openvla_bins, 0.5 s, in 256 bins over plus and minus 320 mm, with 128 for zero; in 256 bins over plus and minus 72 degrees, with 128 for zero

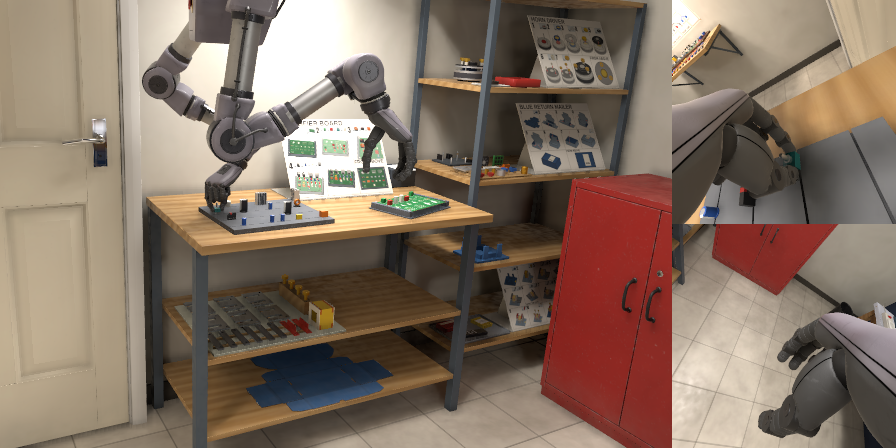R 104 -119 1475, -24 96 16, 93 18 31, 60, tips 15 9 125, 24 84 126, 5 84 125, -14 85 122, -36 84 110. L -365 -52 2038, -6 96 26, 70 -15 70, 3, tips 13 -33 124, 21 -59 126, 5 -44 64, -12 -41 57, -27 -39 52. Base. Camera 564, 6 -96 -27

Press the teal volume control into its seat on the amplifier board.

128 128 128 128 128 128 160 128 128 128 128 128 128 128 128 128 128 128 128 128 128 128 130 108 122 128 128 128 0 128 128 128 128 128 128 128 128 128 128 128 128 128 128 128 128 128 128
